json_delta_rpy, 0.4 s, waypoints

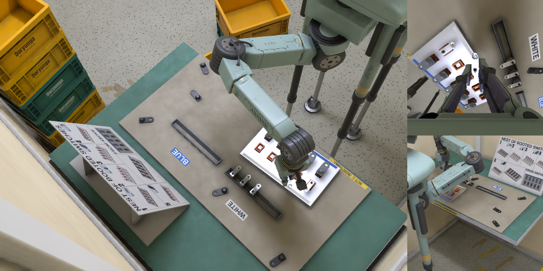R 633 173 99, -1 -2 -100, 86 -51 0, 14. Base. Camera 1084 375 1376, -27 -35 -90, -68 73 -8

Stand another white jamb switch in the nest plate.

{"arm": {"position": {"x": -14.9, "y": 3.0, "z": 0.7}, "rotation": {"roll": 0.4, "pitch": -0.1, "yaw": -17.6}, "grip": 0.07}}
